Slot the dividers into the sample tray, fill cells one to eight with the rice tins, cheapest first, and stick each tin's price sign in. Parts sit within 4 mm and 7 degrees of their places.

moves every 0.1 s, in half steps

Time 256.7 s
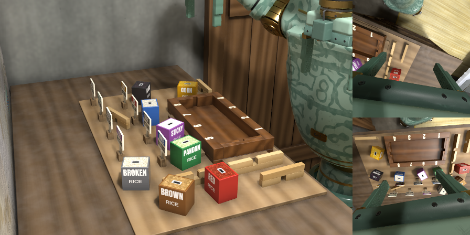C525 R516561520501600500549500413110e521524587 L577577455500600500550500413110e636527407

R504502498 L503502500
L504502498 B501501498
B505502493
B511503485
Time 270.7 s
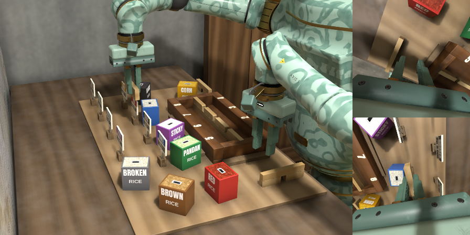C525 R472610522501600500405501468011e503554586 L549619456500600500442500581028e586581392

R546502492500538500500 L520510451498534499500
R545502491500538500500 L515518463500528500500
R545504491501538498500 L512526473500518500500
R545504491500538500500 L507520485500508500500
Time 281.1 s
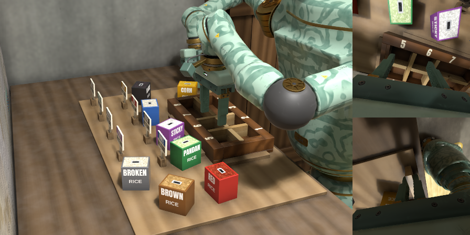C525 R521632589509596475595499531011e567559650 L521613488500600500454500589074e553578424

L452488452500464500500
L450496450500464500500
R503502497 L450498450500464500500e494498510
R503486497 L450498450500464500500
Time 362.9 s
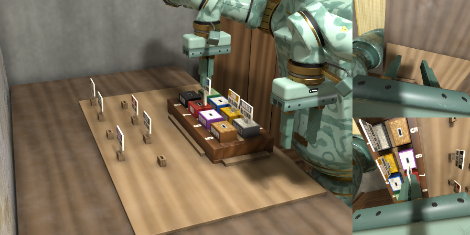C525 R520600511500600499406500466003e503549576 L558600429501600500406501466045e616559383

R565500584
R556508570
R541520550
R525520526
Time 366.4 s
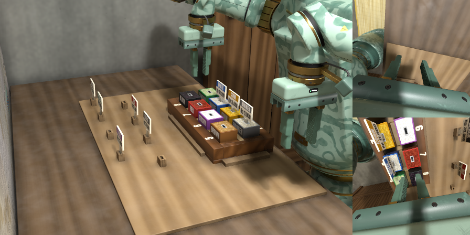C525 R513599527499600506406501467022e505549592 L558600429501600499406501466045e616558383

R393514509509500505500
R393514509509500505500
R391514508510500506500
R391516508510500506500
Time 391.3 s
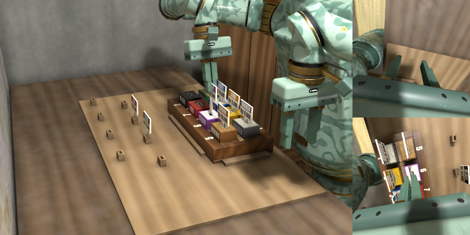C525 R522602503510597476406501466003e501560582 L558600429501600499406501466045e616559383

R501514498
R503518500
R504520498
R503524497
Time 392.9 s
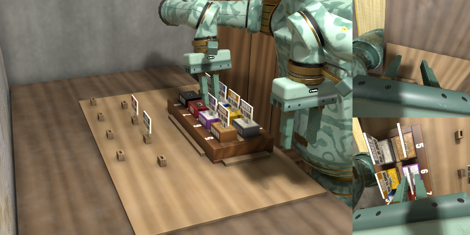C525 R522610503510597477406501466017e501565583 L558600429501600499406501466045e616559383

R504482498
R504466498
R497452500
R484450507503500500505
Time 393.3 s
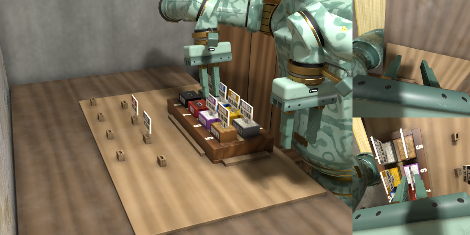C525 R521604503510597477406501466017e501561582 L558600429501600499406501466045e616559383

R455464519506500502500
R429486532510500503500
R414506540512500505500
R410518542513500506500
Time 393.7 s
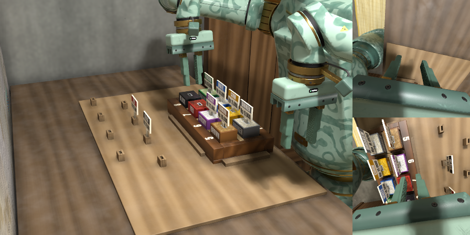C525 R508600509508598482406502466022e503556587 L558600429501600499406501466045e616559383

R407522542513500506500
R407522542513502506500
R407522542515502507500
R410524542515500507500
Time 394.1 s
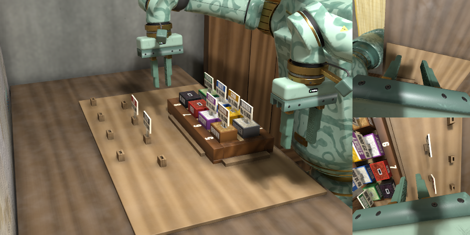C525 R488604518504600491406501466022e503555591 L558600429501600499406501466045e616559383

R417526540513500506500
R426528535510500506500
R445530525509500505500
R466530516
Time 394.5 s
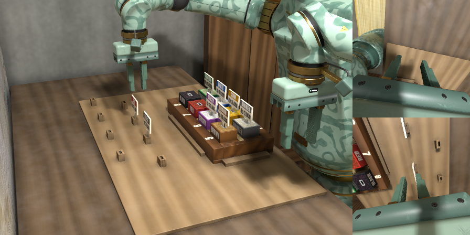C525 R472610525502600499406501466022e503555590 L558600429501600499406501466045e616559383

R486520504503500503500
hold
R504502498
hold
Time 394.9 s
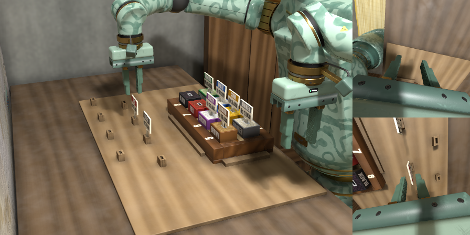C525 R470612526501600500406501466022e503556589 L558600429501600499406501466045e616559383

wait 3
R504500498
hold
hold
R504512498
R503524497
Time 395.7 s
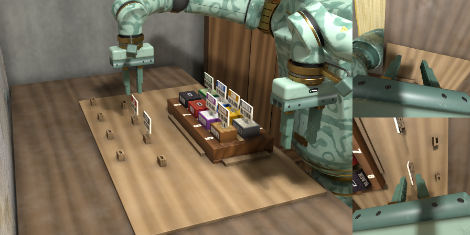C525 R470613526501600500406501466022e503556589 L558600429501600499406501466045e616559383

R503534497
R501536498502502501500
R503532500
R504524498500500500500
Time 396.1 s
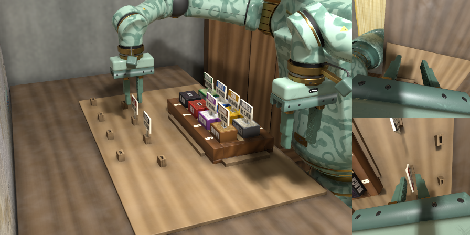C525 R470620526500600501406501467022e502560589 L558600429501600499406501466045e616559383

R504514498
hold
hold
R504500498500500500478
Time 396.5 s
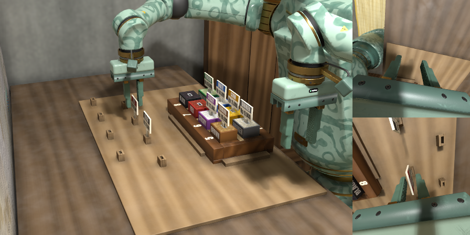C525 R470621526501600501406501467022e502561589 L558600429501600499406501466045e616559383

hold
hold
hold
R501498498
R503484497
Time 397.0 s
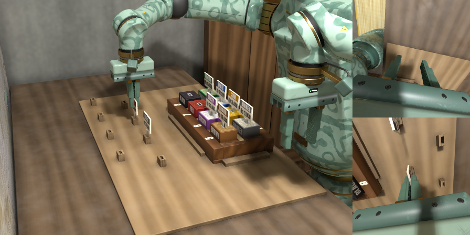C525 R470621526501600501406501467003e502561589 L558600429501600499406501466045e616559383

R504468498
R507458498
R515452497
R541450492
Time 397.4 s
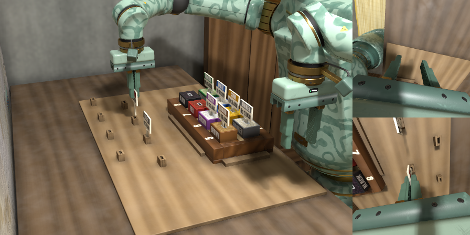C525 R471613526501600501406501467003e503556589 L558600429501600499406501466045e616559383

R567450489
R591460485
R605470484
R611478484
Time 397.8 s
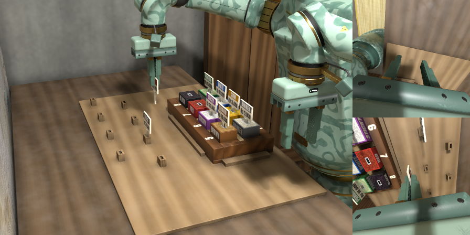C525 R488604523500600500406500467003e504552592 L558600429501600499406501466045e616559383

R611480484
R608484484
R599490484e499508502
R577502486e496518505
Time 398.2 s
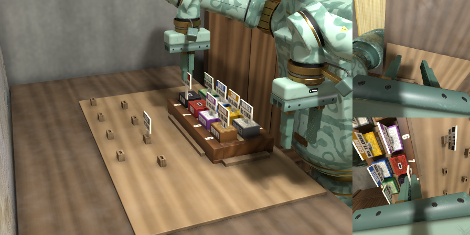C525 R509600521500600500406500467003e504550590 L558600429501600499406501466045e616559383

R553514490
R528514495
hold
hold
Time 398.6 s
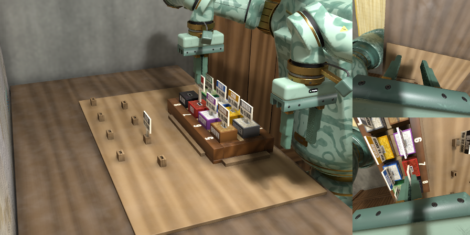C525 R516602520501600501406501467003e503552588 L558600429501600499406501466045e616559383

R503502497
hold
hold
hold
R503502497
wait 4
R501502498
R501508498
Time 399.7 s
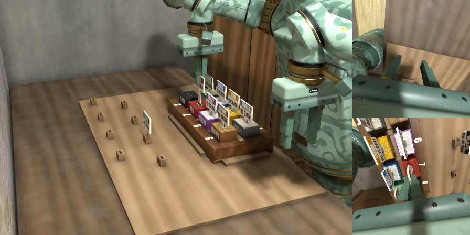C525 R515603520501600501406501467003e503553588 L558600429501600499406501466045e616559383

R503514500
R504516498
R504518498
R504522498
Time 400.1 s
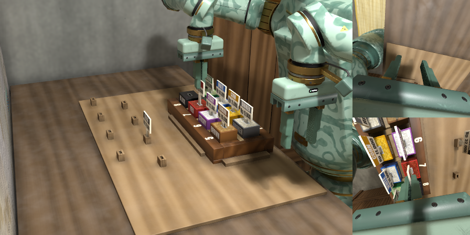C525 R516606520501600501406501467003e503554588 L558600429501600499406501466045e616559383

R503526497
R503524497
R503518497
R503510500
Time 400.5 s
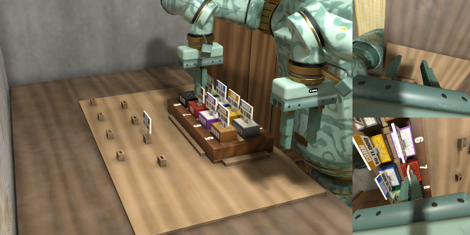C525 R516610520501600501406501467003e502557588 L558600429501600499406501466045e616559383

hold
hold
R503502497
R503502497502500501514
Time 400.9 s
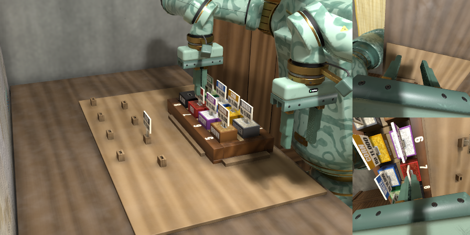C525 R516611520501600501406501467005e503557588 L558600429501600499406501466045e616559383

hold
hold
hold
R503498497
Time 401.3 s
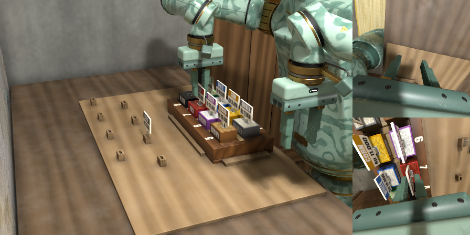C525 R516611520501600501406501467017e502557587 L558600429501600499406501466045e616559383

R504484498
R503468497
R495456493
R482456485500500500505
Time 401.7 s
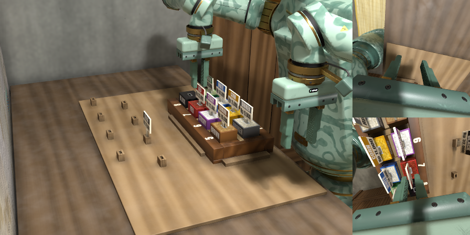C525 R514604519500600501406501467017e503553587 L558600429501600499406501466045e616559383

R458472470
R437492454
R423506448
R420512446
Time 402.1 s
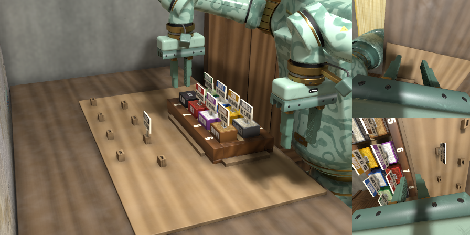C525 R501602510501600501406501467022e503551580 L558600429501600499406501466045e616559383

R419516447
R419520447
R428526452
R440532460
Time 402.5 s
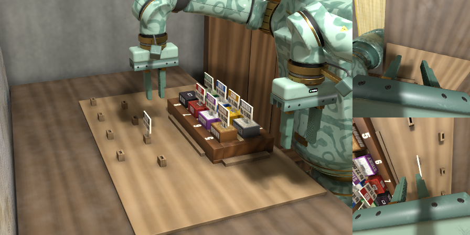C525 R485606500501600501406502467022e502552569 L558600429501600499406501466045e616559383

R461538472497498503500
R479538485
R494526495
R500510497
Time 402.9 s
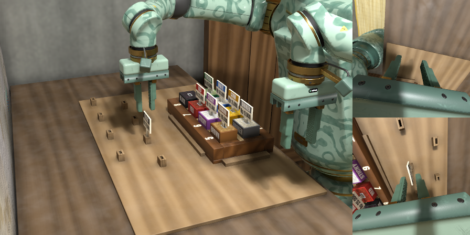C525 R480612497500600500406500466022e502556565 L558600429501600499406501466045e616559383

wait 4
R503500500
hold
hold
hold
R503512500
